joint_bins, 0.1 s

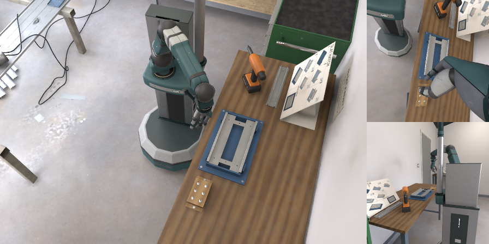R joints -41 20 78 82 -101, 460 304 331, 48 -36 -80, -63 49 -60, 12, tips 15 28 124, 15 65 125, 7 43 74. Torso joints 587. Base. Camera 1161 510 1542, -50 -18 -85, -30 95 -3

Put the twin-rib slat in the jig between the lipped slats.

128 128 128 128 128 31 128 128 128 128 128 128 128 128 128 128 102 128 128
